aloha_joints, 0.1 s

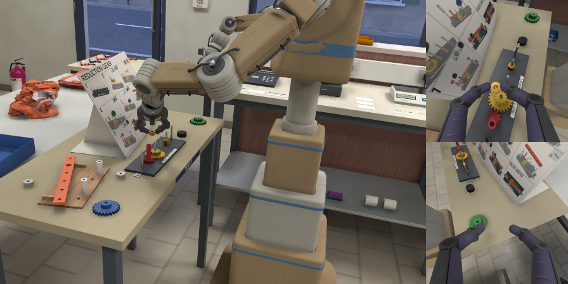R joints 50 48 -62 79 -53 4 132, 462 -240 135, 26 58 -77, 91 -41 0, 44, tips 0 -30 146, 0 30 147. L joints 37 36 -39 70 -63 -7 115, 455 213 96, 24 -60 -77, -93 -37 0, 16, tips 0 14 146, 0 -18 147. Torso joints 614. Base. Camera -39 1356 594, 23 -89 -39, -96 -27 7
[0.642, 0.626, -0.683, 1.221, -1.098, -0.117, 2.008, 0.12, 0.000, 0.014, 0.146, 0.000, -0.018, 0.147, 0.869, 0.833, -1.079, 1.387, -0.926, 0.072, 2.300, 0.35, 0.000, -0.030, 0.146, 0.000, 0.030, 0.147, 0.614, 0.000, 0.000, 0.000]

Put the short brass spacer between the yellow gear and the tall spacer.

[0.733, 0.551, -0.768, 1.090, -1.159, -0.063, 1.878, 0.00, 0.000, 0.009, 0.145, 0.000, -0.012, 0.145, 0.868, 0.834, -1.079, 1.387, -0.925, 0.073, 2.299, 0.34, 0.000, -0.030, 0.146, 0.000, 0.030, 0.147, 0.614, 0.000, 0.000, 0.000]
